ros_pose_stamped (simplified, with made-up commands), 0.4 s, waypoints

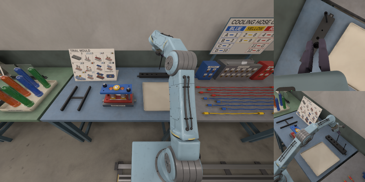R 763 -34 260, 42 -47 -78, -76 -65 -2, 12. Base. Head 0 47. Camera 20 185 617, 68 0 -73, 0 -100 0
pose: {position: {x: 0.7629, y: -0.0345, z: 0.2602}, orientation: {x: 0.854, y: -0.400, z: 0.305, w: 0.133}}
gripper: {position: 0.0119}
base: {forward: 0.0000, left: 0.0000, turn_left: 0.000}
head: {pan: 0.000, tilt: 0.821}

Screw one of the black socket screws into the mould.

pose: {position: {x: 0.6676, y: 0.0653, z: 0.3058}, orientation: {x: 0.800, y: -0.510, z: 0.270, w: 0.163}}
gripper: {position: 0.0000}
base: {forward: -0.0001, left: 0.0001, turn_left: 0.000}
head: {pan: -0.002, tilt: 0.821}
